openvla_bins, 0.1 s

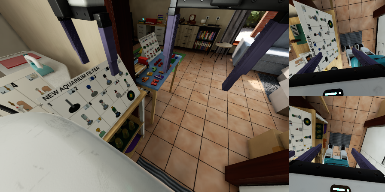R 119 -52 232, 0 70 72, 86 37 -36, 128. L -147 -100 307, 0 70 72, 86 37 -36, 128. Base. Head 31 46. Camera 503, 0 -70 -72

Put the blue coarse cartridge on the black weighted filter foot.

128 128 128 128 128 128 255 128 128 128 128 128 128 255 104 128 128 128 128
